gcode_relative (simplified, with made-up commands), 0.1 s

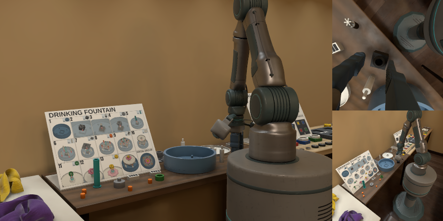R 319 -187 47, 0 0 -100, -34 94 0, 55. Base. Camera -619 1073 470, 73 -67 -14, -68 -74 -1

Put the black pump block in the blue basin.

G91 G1 X0.2 Y-1.1 Z-7.4
